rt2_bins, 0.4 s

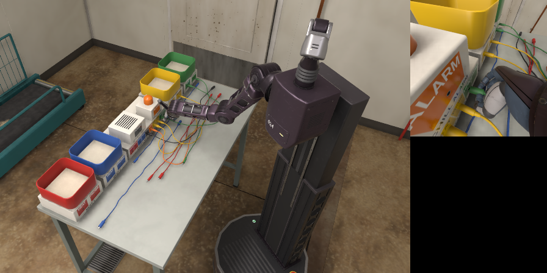R 279 -635 27, 48 -30 -82, -78 -58 -24, 0, tips 10 31 89, 15 50 92, 5 38 53, -8 36 47, -18 35 43. Base. Camera 791 651 1262, -36 -61 -70, -88 48 4

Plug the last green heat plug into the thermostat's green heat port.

0 132 125 129 128 128 128 255 128 128 128 128 128 128 128 128 128 128 128 128 128 128 128 128 128 128
